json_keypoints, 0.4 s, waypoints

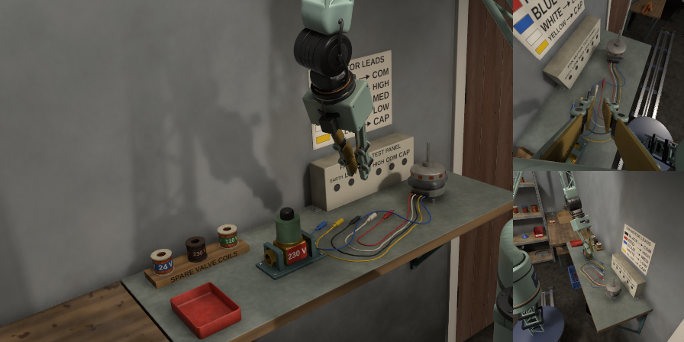R 563 -13 191, 19 -41 -89, -95 -32 -6, 22. Base. Camera -372 822 697, 80 -48 -37, -54 -83 -10
{"arm": {"points": [539.5, 35.6, 297.7, 582.4, -6.7, 191.8, 542.7, -19.9, 189.3]}, "base": [0.0, 0.0, 0.000]}

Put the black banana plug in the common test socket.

{"arm": {"points": [541.5, 31.9, 286.8, 578.3, -19.9, 182.9, 538.0, -31.6, 182.9]}, "base": [0.1, -0.2, 0.000]}
